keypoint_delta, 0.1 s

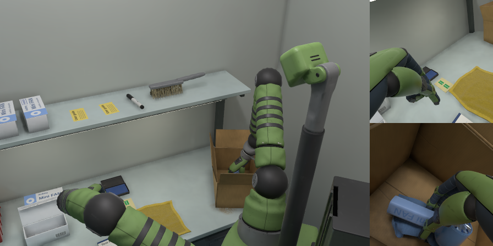R 290 1234 1415, 23 97 1, -97 23 -8, 24, tips 15 18 148, 23 57 144, 6 57 144. L -298 1060 1068, 27 94 23, -1 25 -97, 0, tips 16 -41 145, 14 -54 147, 7 -33 80. Camera 1283, 1 53 85, 100 -1 0

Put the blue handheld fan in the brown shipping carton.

R500506500486504499514497502t500513500i498489495m499491496 L500500500t497505499i500502499m500499501
